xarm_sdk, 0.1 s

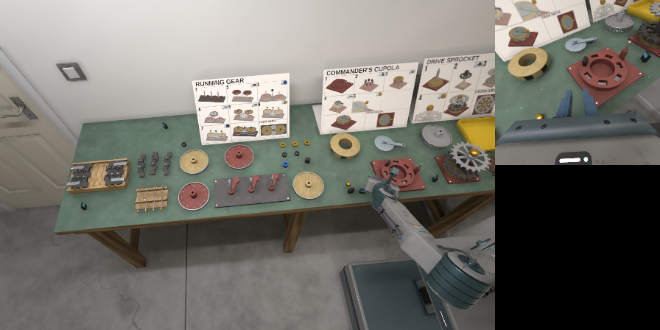R 264 -368 81, -37 -68 -63, -88 47 0, 20. Base. Camera 816 170 1127, -2 -53 -84, -100 8 -3
arm.set_servo_cartesian([264.0, -368.1, 81.3, 179.9, -50.9, -118.3])
arm.set_gripper_position(153)
base.move(0.0, 0.0, 0.0)

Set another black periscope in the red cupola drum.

arm.set_servo_cartesian([295.0, -332.9, 74.3, 179.9, -50.9, -109.8])
base.move(0.1, 0.0, 0.0)
